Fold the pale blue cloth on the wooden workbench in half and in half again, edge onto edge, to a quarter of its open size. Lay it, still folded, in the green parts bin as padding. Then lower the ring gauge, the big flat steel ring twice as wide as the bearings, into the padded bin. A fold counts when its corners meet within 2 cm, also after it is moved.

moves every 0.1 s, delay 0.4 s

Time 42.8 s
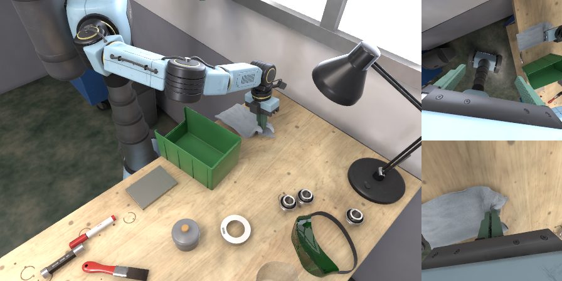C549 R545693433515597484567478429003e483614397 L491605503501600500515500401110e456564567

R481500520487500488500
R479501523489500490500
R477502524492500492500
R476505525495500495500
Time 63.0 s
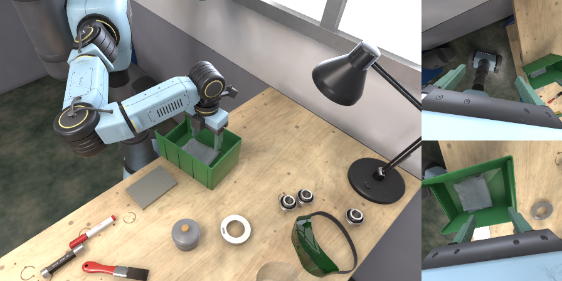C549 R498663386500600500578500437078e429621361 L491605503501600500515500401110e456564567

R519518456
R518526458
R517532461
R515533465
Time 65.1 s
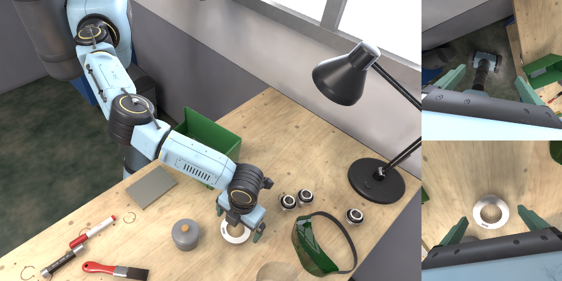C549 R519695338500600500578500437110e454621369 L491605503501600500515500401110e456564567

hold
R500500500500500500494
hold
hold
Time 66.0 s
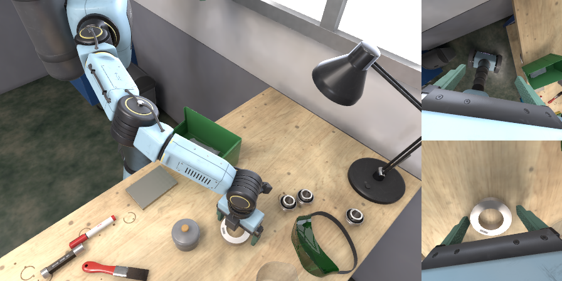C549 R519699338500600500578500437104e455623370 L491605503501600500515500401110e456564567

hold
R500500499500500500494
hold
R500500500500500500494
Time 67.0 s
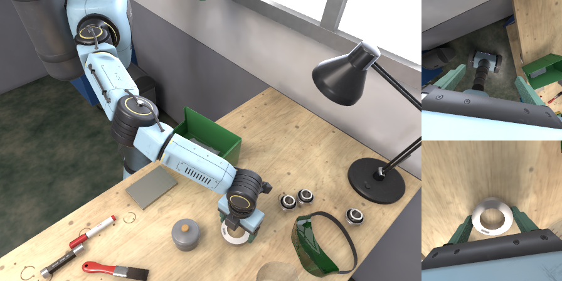C549 R519699338500600500578500437084e455623370 L491605503501600500515500401110e456564567

R500443501
R499445504
R493454516
R486464531
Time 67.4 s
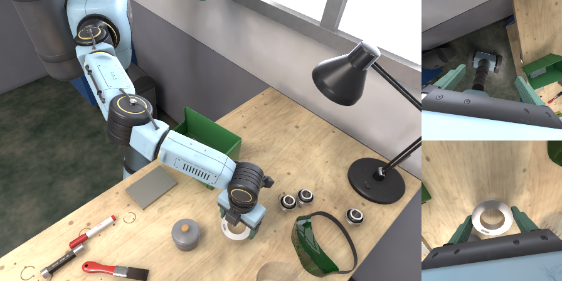C549 R518690338500600500578500437084e452620368 L491605503500600500515500401110e456564567

R481476542
R478486548
R477491550
R477493551
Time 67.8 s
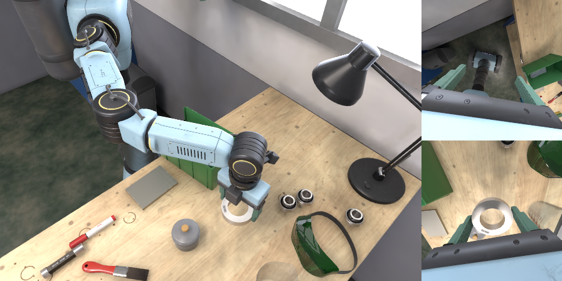C549 R517667341500600500578500437084e447615366 L492605503500600500515500401110e456564567

R477496551500500501500
R477499551
R477501552e491507499 Le500500500
R477501552
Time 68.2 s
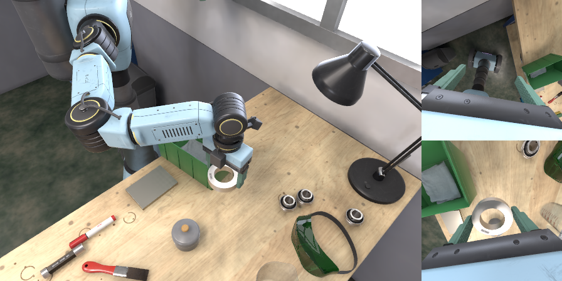C549 R509660357500600500578499437084e434618362 L491605503500600500515500401110e456564567

R478501550
R479501545500500500500
R484500536
R489500525
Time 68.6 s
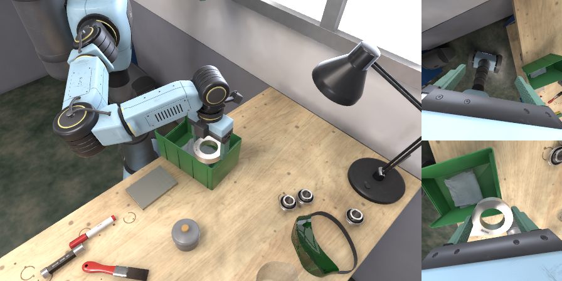C549 R498660382500600499578499437084e428621361 L491605503500600500515500401110e456564567

R494500513
hold
hold
R500499501
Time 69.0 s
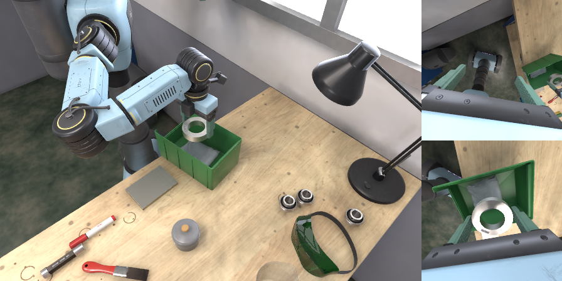C549 R490660399501600499578499437084e428621361 L491605503500600500515500401110e456564567

R500501501
R499510501
R499521501500500501500
R498533502
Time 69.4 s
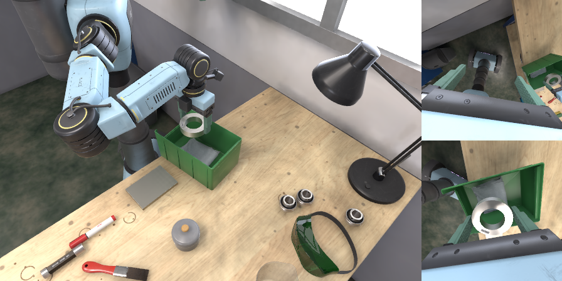C549 R488661404501600500578499437084e429621361 L491605503501600500515500401110e456564567

R498542503
R498545502501500500500
R499542500
R499535500500500500500
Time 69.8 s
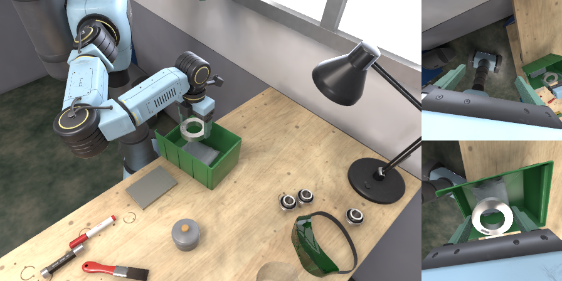C549 R488668404500600500578500437084e428621361 L491605503501600500515500401110e456564567

R499527500
R500519500
R500513500
R500509500
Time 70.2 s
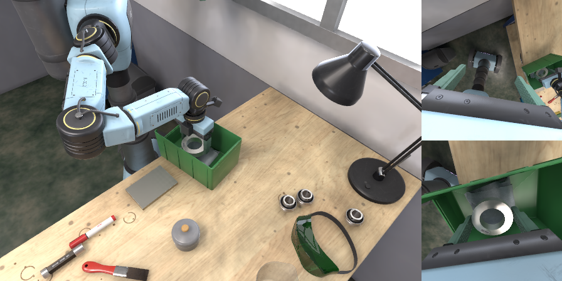C549 R487688405499600501578501437084e428622361 L491605503501600500515500401110e456564567

R500507500
hold
R499501500
hold
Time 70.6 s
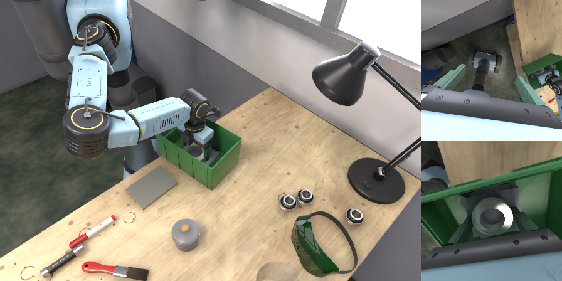C549 R487696405500600500578501437084e430622361 L491605503501600500515500401110e456564567

hold
R500502500500500500515
R500501500
R499500500
R500498500
R500495500
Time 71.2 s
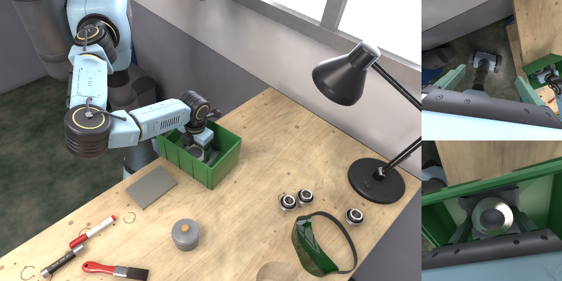C549 R487697405500600500578501437084e430622361 L491605503501600500515500401110e456564567

R500490500
R500483500
R500476500
R500467500
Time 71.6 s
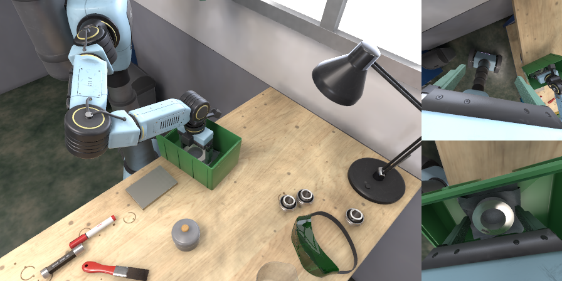C549 R487697405500600500578500437099e430622361 L491605503501600500515500401110e456564567

R501458500
R500452500e499500501
R500450500e502499501
R500451500e505496501
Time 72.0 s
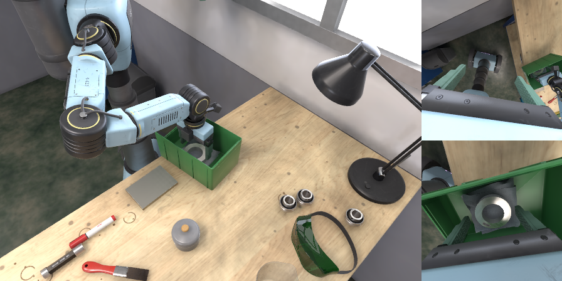C549 R487690405500600500578500437099e428622361 L491605503501600500515500401110e456564567

R501456500e509493501
R501466500e508494501
R501476500e507495501
R500488500e504498501
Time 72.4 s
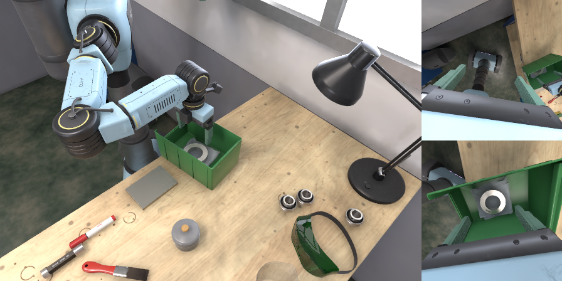C549 R487673405500600500578500437099e427622360 L491605503501600500515500401110e456564567

hold
hold
hold
hold
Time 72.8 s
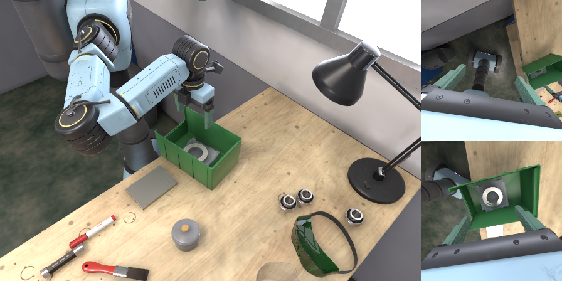C549 R487654405500600500578500437099e430619361 L491605503501600500515500401110e456564567

hold
hold
hold
hold
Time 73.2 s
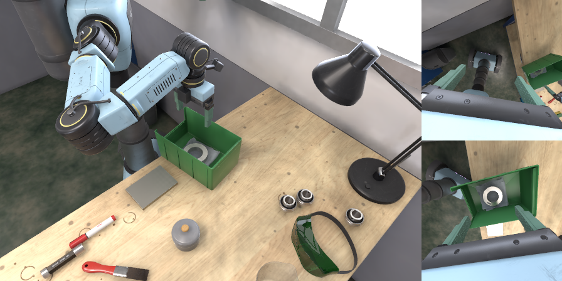C549 R487653405500600500578500437099e431619361 L491605503501600500515500401110e456564567

hold
hold
hold
hold
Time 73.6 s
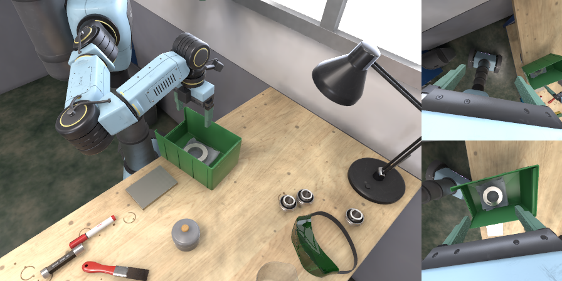C549 R487653405500600500578500437099e431619361 L491605503501600500515500401110e456564567

done
